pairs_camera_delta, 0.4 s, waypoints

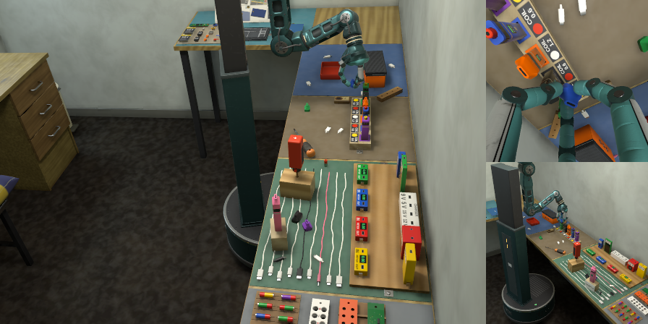R 426 -303 1936, 7 79 61, -31 -56 77, 17, tips 0 -15 151, 16 9 151, -15 9 151. Base. Camera 1148, -10 -79 -61

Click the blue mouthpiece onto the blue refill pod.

position x=+18 y=+47 z=-87 rotation rx=+2.1 ry=+19.1 rz=+13.1 grip=-15 thumb thumb_x=+0 thumb_y=+5 thumb_z=-2 index index_x=-11 index_y=-4 index_z=-5 middle middle_x=+11 middle_y=-4 middle_z=-5 | base forward=+0 left=+0 turn_left=+0.0
